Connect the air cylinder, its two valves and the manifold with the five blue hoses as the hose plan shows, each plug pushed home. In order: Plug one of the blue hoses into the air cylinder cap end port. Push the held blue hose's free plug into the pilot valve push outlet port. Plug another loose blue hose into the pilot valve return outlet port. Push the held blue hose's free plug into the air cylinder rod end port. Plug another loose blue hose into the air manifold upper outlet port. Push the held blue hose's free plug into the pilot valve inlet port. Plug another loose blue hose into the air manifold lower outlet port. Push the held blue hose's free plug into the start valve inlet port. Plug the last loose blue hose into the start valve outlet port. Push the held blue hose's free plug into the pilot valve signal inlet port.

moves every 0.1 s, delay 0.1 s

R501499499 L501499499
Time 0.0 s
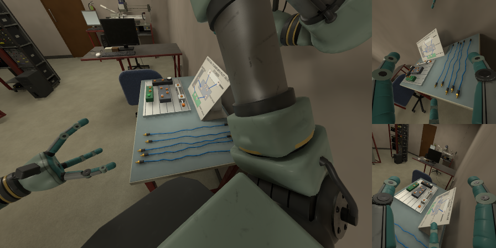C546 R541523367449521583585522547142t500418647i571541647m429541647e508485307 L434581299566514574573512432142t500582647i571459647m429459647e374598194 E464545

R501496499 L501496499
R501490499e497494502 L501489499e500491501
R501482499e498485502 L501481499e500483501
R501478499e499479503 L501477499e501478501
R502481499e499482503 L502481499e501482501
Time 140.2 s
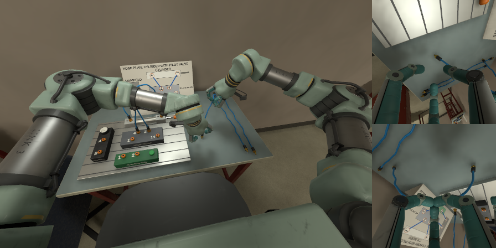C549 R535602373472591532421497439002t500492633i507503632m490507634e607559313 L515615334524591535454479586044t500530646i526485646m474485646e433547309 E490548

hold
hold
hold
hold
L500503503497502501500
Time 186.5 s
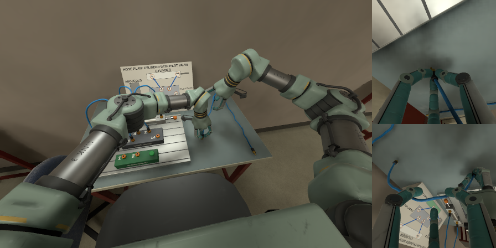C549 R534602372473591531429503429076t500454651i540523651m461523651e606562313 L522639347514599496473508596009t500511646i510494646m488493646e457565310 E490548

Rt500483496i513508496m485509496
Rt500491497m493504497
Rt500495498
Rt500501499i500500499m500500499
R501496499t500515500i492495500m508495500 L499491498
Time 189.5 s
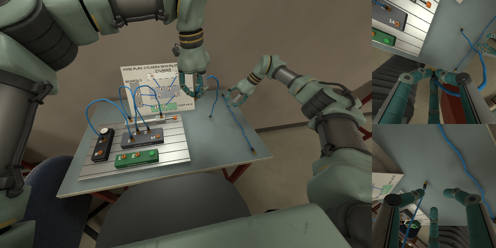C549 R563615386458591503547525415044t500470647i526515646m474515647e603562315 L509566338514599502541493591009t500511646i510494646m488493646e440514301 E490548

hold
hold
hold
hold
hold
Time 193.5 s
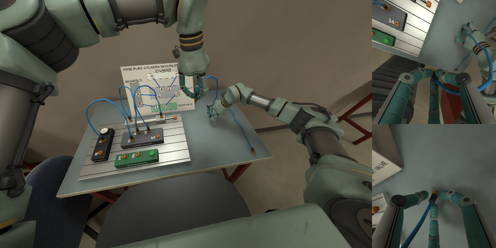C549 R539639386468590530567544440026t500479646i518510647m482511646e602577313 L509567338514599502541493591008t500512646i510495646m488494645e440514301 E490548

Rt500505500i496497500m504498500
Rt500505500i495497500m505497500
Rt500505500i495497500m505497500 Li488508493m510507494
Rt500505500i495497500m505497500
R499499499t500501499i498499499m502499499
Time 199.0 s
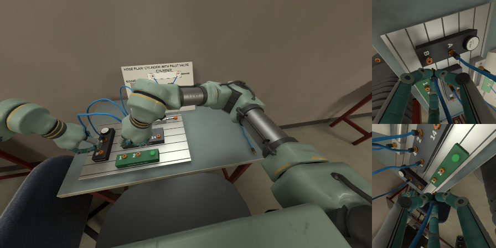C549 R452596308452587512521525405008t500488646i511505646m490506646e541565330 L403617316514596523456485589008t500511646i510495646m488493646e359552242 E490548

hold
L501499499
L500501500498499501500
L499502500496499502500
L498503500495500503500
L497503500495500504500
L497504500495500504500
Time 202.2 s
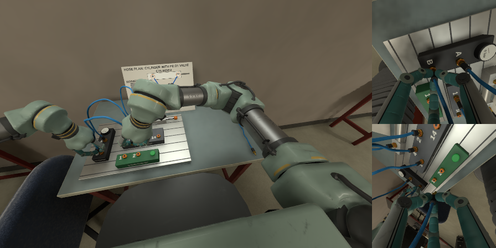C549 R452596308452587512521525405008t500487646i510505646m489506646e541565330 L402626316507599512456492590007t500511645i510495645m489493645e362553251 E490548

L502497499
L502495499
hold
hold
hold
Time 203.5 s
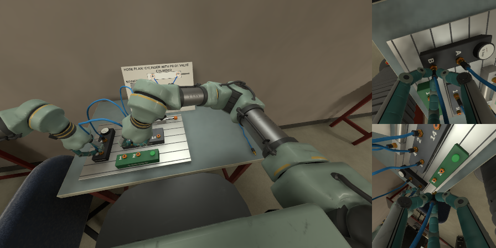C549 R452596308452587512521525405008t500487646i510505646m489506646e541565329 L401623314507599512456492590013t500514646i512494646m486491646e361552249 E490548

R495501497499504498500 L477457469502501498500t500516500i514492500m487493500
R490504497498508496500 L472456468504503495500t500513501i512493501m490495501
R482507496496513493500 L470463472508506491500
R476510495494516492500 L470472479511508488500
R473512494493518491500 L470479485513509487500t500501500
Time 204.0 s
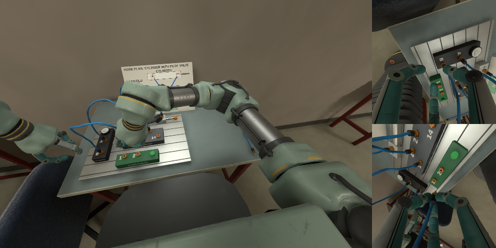C549 R448598307458590514512521403008t500487646i510505646m489506646e536564329 L390607303514597518460489591042t500529647i525486646m475486646e357550230 E490548

R472513495493519490500 L471482488514509486500
R472512495494520490500e453489484 L471482488515509486500
R472512495494520490500e454488482 L471482487515509485500
R474515497494518491500e460494482 L471482487515509485500
R477519501495516492500e465502482 L471482488515510485500
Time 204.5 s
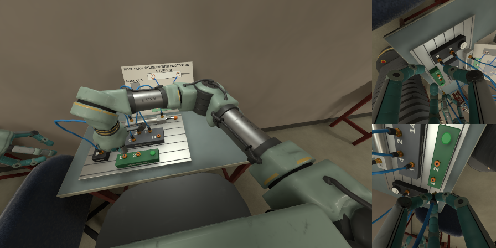C549 R437604306474596514489511401008t500487646i510505646m489506646e517560323 L380599299535588532468479592043t500530647i526485647m474485646e357554209 E490548

R484524507496511495500e477510487 L471482488515510486500
R491526512 L472483489514509486500
R496523513 L476485490513508488500
R499518511 L482487492511506490500
R500510507 L490491494507504494500
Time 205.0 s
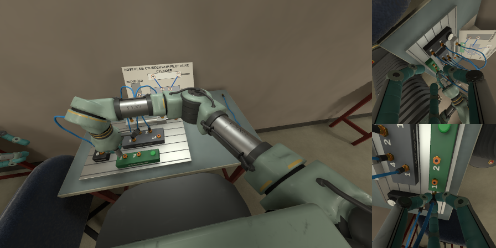C549 R430615309484598512475507403008t500487646i510505646m489506646e509564318 L367592294559568544475464590043t500530647i526485647m474485646e358556202 E490548

hold
L500498498
hold
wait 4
R503500499
R504502500499500500500
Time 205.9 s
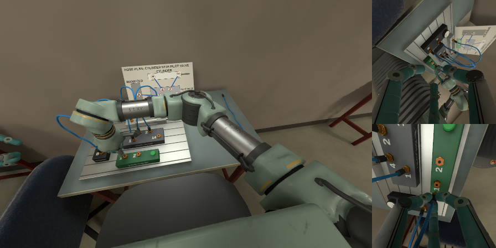C549 R430617311483598512475508403008t500487646i510505646m489506646e509566318 L365591293562564545475461589043t500530647i526485647m474485646e358556202 E490548

R505504500
R505504500
R506504500499499501500
R506504501
R505504501498500501500i488490492m513491491
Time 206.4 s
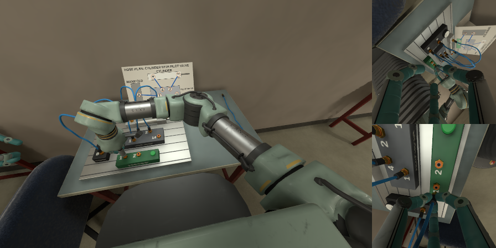C549 R431619311483598511475506403008t500487646i510505646m489506646e511567319 L365591293562564545475461589043t500530647i526485647m474485646e358556202 E490548

R504504500
R502505499499500500500
R500505499
R499505499 L501498499
R498505499
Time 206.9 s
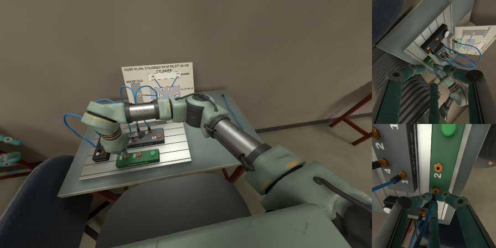C549 R432622311482598509475504403008t500487646i511505646m490505646e512570319 L365591293562564545476461589043t500530647i526485647m474485646e358556202 E490548

R499505499
R500505499
R501505499
R501506499t500513493i486490490m515491490
R501508499t500515493i484489489m516490489
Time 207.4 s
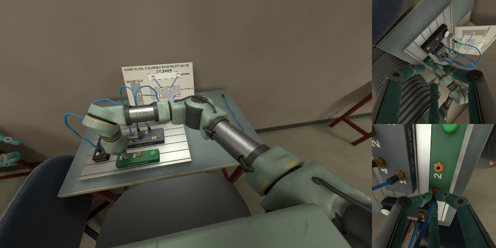C549 R432624311482598509476505403008t500487646i511505646m490505646e511571319 L365591293562564545475461589043t500530647i526485647m474485646e358556202 E490548

R501508499t500516492i482488488m518489488
R501509499m518489487e499502499
R501510499e500499500
R501511500
R502510500
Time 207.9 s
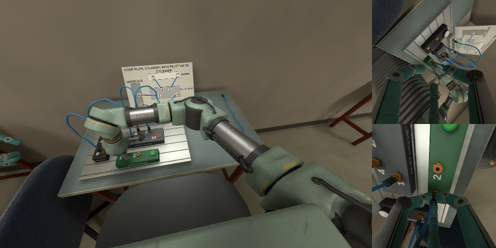C549 R431626312482598509476505403007t500487646i510505646m490505646e511571319 L365591293562564545475461589043t500530647i526485647m474485646e358556203 E490548

R502511500i481490488m519490488
R501499500500500500500
hold
hold
hold
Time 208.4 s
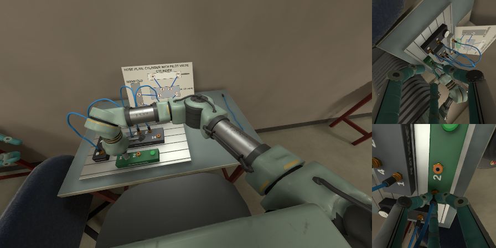C549 R431626312482598509476505403007t500488646i510505646m490505646e511570319 L365591293562564545475461589043t500530647i526485647m474485646e358556203 E490548

hold
hold
R501498499
R501496499
hold
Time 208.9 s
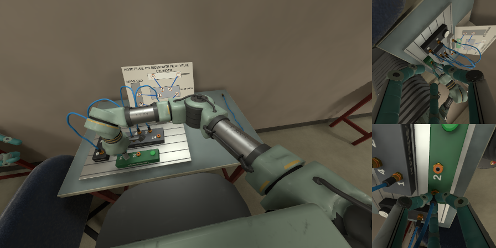C549 R432626311482598509476505403007t500488646i510505646m489506646e511570319 L365590293562564545475461589043t500530647i526485647m474485646e358556202 E490548

Rt500510495i486492491m514492492
Rt500512494i484491490m516491490
Rt500513493i482490488m518490488
Rt500515491i480489486m520488486
Rt500515492
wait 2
R501498499t500508496i489494494m510494494
Rt500501500i499500500m501500500
R504493496t500499500i501501500m499501500
R508486493t500497500i502501500m498501500
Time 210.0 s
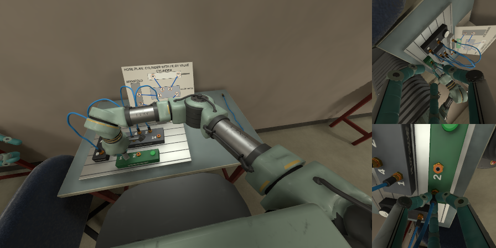C549 R432626311482598509476505403010t500487647i511506647m488506647e512570319 L365590293562564545475461589043t500530647i526485647m474485646e358556202 E490548

R515473485t500497499i503502499m497501499
R522462479t500494499i507504500m495503499
R526451478501498502500t500485500i514508501m487508500
R526445483503496505500t500488500
R518443496507493509500i508505500m492505500
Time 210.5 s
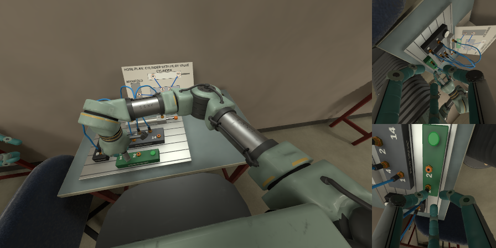C549 R439612305480597510477505403033t500474646i521512647m479512646e516563322 L365590293562564545475461589043t500530647i526485647m474485646e358556202 E490548

R511443507509490512500t500498500m497502500
R505444516511488514500
R503445519511487515500
R502445520512487515500
R502445520512487515500
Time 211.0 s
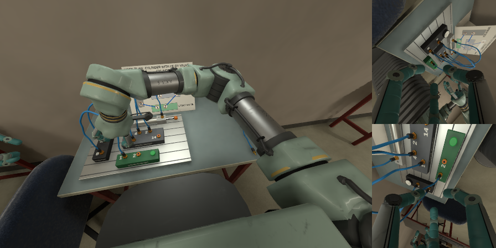C549 R442588309460590519490516402044t500470646i526515646m474515646e527550327 L365590293562564545475461589043t500530647i526485647m474485646e358556202 E490548

R503445520512487516500
R506448520511488515500e529497506 L502497500
R518458523510490513500e538504507 L509490504500499501500
R533472525508493510500 L518481509499499501500
R548492524505497506500 L529470516498498502500
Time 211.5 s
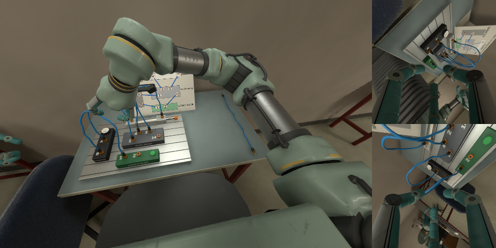C549 R444567319439576523502531405044t500470646i526515646m474515646e540545330 L366589294562564545475461589043t500530647i526485647m474485646e358556202 E490548

R557508521502501502500 L537461521498497503500
R560519518500504499500 L542455524498496503500
R561523517499505497500 L543454524498496503500
R560524517498505497500 L544456523498496503500
R561524517498505497500 L547459523
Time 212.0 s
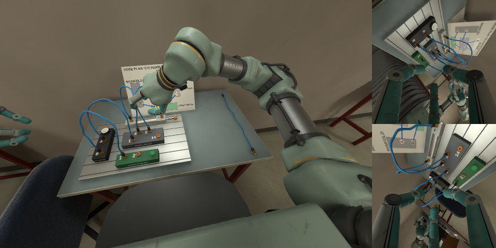C549 R467571328438574526499533406044t500470646i526515646m474515646e564552331 L381573303557568546473463589043t500530647i526485647m474485646e357553208 E490548

R561524517498505497500 L552465521499497502500
R561524517499505497500 L557472520
R561524517499504497500 L562482516
R561524517498504497500 L564490513500499500500e503483530
R561523518498505497500 L565495511
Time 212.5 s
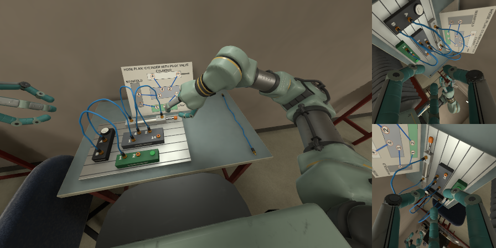C549 R493582336443577529494531405044t500470646i526515646m474515646e590560323 L404561313554571546471464589043t500530647i526485647m474486646e356547221 E490548

R561523518498505497500 L565497511500500500500
R561524518499505497500 L566499511
R561524517499505497500 L566501511500500500500
R561524518499505497500 L565506512500499500500
R560524518498505496500 L564511513499498500500
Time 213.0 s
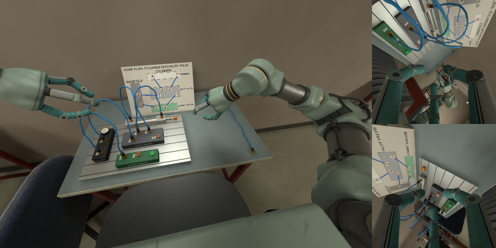C549 R519593345448580531489529405044t500470646i526515646m474515646e612566309 L431561318553571546470464589043t500530647i526485647m474486646e358541236 E490548

R557524519497505495500 L562516514499497500500e520486553
R553524520497505493500 L559522515499495501500e525486555
R548525522496504490500 L557526516499495501500e530488557
R544525524495504488500 L556529517498494502500
R542525525494505487500 L555530517498494502500
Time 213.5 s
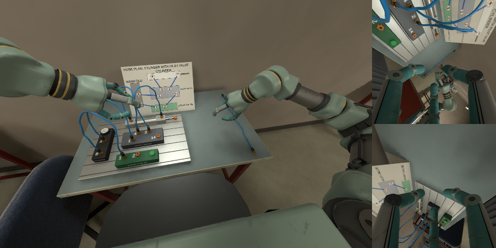C549 R542604354458586530485526405044t500470646i526515646m474515646e623567297 L457570325549573548466466588043t500530647i526485647m474486646e367534259 E490548

R541525525493505486500 L554531517498494502500
R540525525493505486500 L554531517499494501500
R540525525493505486500 L553529516499494501500
R540525525494505486500 L546525514499495501500e547506544
R540526525494505486500 L537519510499496501500
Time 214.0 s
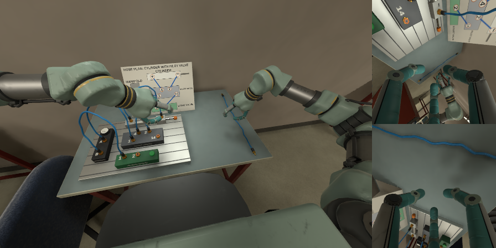C549 R560616365478595523483519403044t500470646i526515646m474515646e621566299 L480584333543576549460467585043t500530647i526485647m474486646e385534284 E490548

R540526524494505486500 L522512506
R538524524494504486500
R533520521495504487500 L501500499500499500500
R526516516496503490500
R516509509498502493500
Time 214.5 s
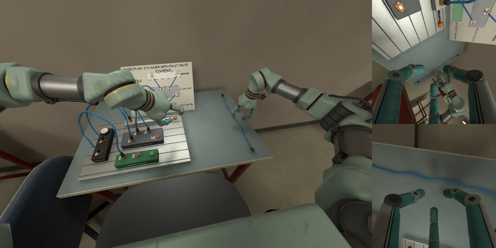C549 R577627376498599515480514403044t500470646i526515646m474515646e615566305 L487588336541577550457468584043t500530647i526485647m474486646e395535292 E490548

hold
hold
hold
R499498499500500500500 L499499499
hold
R499499499
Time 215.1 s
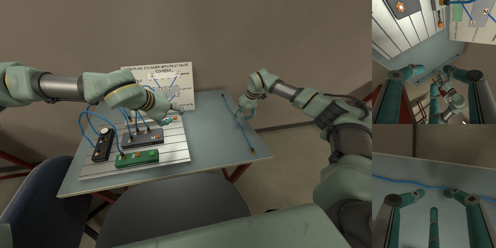C549 R580629378503599513479514403044t500470646i526515646m474515646e613566308 L487588336540577550457468584043t500530647i526485647m474486646e395535292 E490548

hold
hold
hold
R497498498 L498499498
hold
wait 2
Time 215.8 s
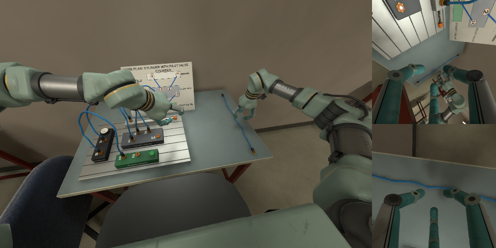C549 R580629377503599513479514403044t500470646i526515646m474515646e613566308 L487588336540577550457468584043t500530647i526485647m474486646e395535292 E490548

L499499499
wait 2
Rt500497501i502501501m498501501
Rt500485504i513508504m487508504
Rt500467504i529517504m471517504
Rt500459501i538522500m462522500
Rt500465496i532518496m468518496
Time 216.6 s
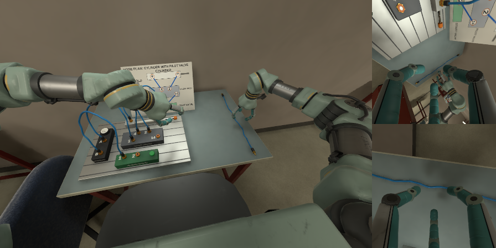C549 R580629377503599513479514403075t500454651i539523651m461523651e613566308 L487588336540577550457468584043t500530647i526485647m474486646e395535292 E490548

hold
Rt500491497
hold
hold
R500500499499500500500t500503500i498499500m502499500
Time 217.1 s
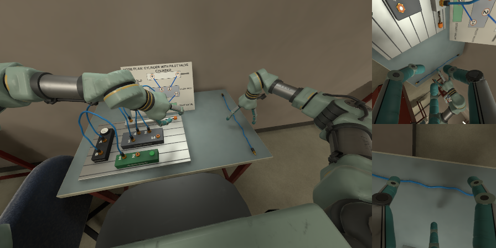C549 R580629377503599513479514403142t500418647i571541647m430541647e613566308 L487588336540577550457468584043t500530647i526485647m474486646e395535292 E490548

R500501500t500514500i491495500m509495500
R501503500497500501500i490495500m510495500
R502505500497500501500t500510499i491495499m509495499
R502506500496500501500t500506499i491495499m508495499
R502506500496499501500t500505500i491495500m509494500
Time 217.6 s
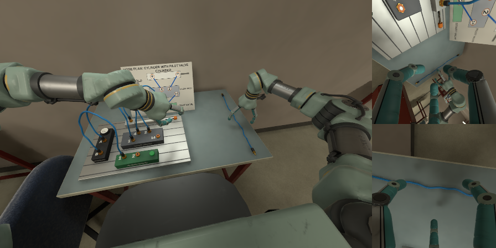C549 R580631378502599511479511403122t500432647i560535647m440535647e612567309 L487588336540577550457468584043t500530647i526485647m474486646e395535292 E490548

R502506500496499501500t500505500i490494500m510494500
R502506500496499500500t500506500i490494500m510494500
R502506500496499500500t500507500i490494500m510494500
R502506501496500500500t500508500i490494500m510494500
R501507501497500501500t500508500i490494496m510494496
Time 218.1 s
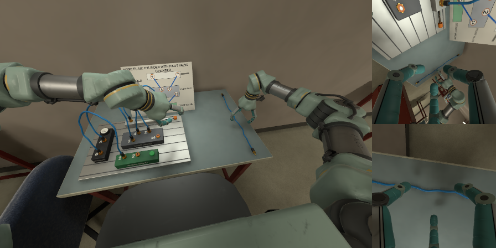C549 R581634378501600504480504402093t500441646i545526647m454526647e609568311 L487588336540577550457468584043t500530647i526485647m474486646e395535292 E490548

R501509500497500501500t500508500i490494492m510494492
R501516499t500508500i489494487m511494487
R500523499t500512495i490494490m510494490
R500525499t500512492i490494494m510495494
R499520499t500511490i491495498m509495498
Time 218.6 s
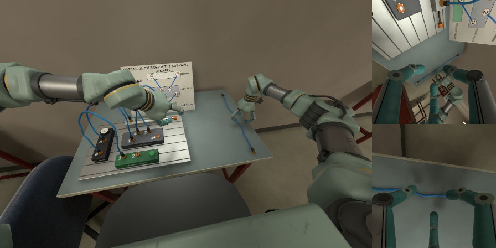C549 R582641378500600500481500402057t500455645i528516635m472516635e606570312 L487588336540577550457468584043t500530647i526485647m474486646e395535292 E490548

R500514499t500512491i495497499m505497499
R499509499t500510494i495497500m505497500
Rt500507497
R499501498t500505499
Rt500504500
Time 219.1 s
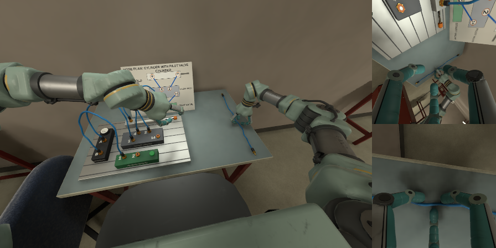C549 R582648379500600500481500402031t500473633i519511633m481511633e604574312 L487588336540577550457468584043t500530647i526485647m474486646e395535292 E490548

Rt500505500
Rt500503499i498499498m503499498
Rt500505497i494496496m507496496
Rt500501500i501500500m499500500
Rm498501501
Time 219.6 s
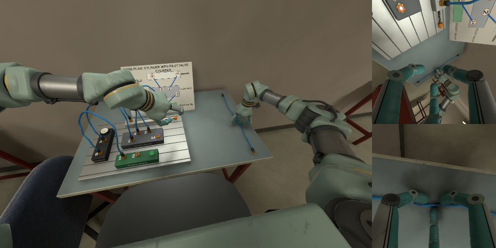C549 R582648378500600500481500402022t500479631i516509631m485509631e605574312 L487588336540577550457468584043t500530647i526485647m474486646e395535292 E490548

Ri503502502
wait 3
R500499499
hold
R499500499
Rt500506500i496498500m504498500
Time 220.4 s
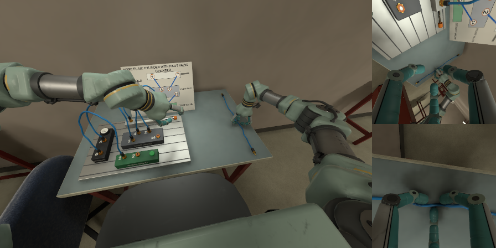C549 R582648379500600500480500402024t500479632i518510632m483510632e605574312 L487588336540577550457468584043t500530647i526485647m474486646e395535292 E490548

hold
Ri496498500
R499500498t500504500i496498500m504498500
Ri496498500
Rt500504500i496498500m504498500
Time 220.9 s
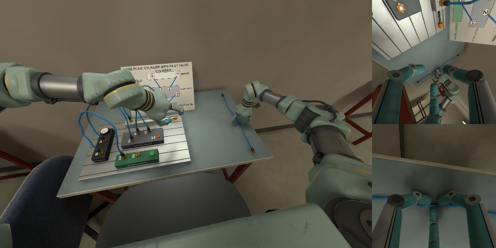C549 R582648379500600500481500402013t500486632i513508632m488507632e604574312 L487588336540577550457468584043t500530647i526485647m474486646e395535292 E490548

Rt500504500i496498500m504498500
Rt500504500i496498500m504498500
Rt500504500i496498500m504498500
R500500499t500505500i495497500m505497500
Rt500501499
